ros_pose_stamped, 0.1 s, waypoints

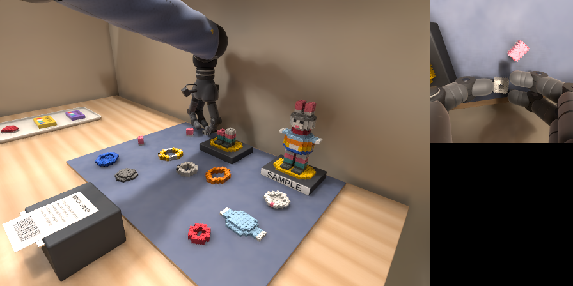R 985 -79 27, -1 -1 -100, 23 97 -1, 20, tips 0 -22 159, 15 20 160, -15 20 160. Base. Camera 417 -638 356, 67 60 -43, 68 -74 2
pose: {position: {x: 0.9849, y: -0.0788, z: 0.0267}, orientation: {x: -0.117, y: -0.993, z: 0.005, w: 0.006}}
gripper: {position: 0.0200}
thumb: {thumb_x: 0.0000, thumb_y: -0.0221, thumb_z: 0.1590}
index: {index_x: 0.0152, index_y: 0.0203, index_z: 0.1601}
middle: {middle_x: -0.0152, middle_y: 0.0205, middle_z: 0.1603}
base: {forward: 0.0000, left: 0.0000, turn_left: 0.000}

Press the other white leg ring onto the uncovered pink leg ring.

pose: {position: {x: 0.9843, y: -0.0795, z: 0.0213}, orientation: {x: -0.115, y: -0.993, z: 0.005, w: 0.005}}
gripper: {position: 0.0197}
thumb: {thumb_x: 0.0000, thumb_y: -0.0222, thumb_z: 0.1590}
index: {index_x: 0.0152, index_y: 0.0201, index_z: 0.1600}
middle: {middle_x: -0.0152, middle_y: 0.0206, middle_z: 0.1602}
base: {forward: -0.0003, left: 0.0003, turn_left: 0.000}
